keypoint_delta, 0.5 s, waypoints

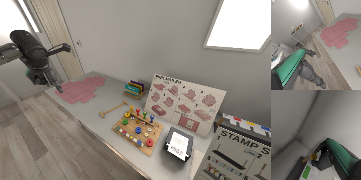R 772 439 219, 0 100 1, 88 0 -47, 12, tips 12 27 124, 16 62 125, 7 45 63, -10 43 55, -22 42 50. L -388 242 368, 0 100 1, 84 1 -55, 96, tips 15 12 123, 24 -106 124, 6 -107 125, -10 -40 66, -21 -39 59. Base. Head 9 31. Camera 569, -1 58 81, 100 1 0

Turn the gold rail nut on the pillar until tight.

R501501500494501504506501498t501496500i500505500m500500500r500500500l500500500 L500499500t502500500i500500500m499500500r500500500l500500500 B500500500 E500500
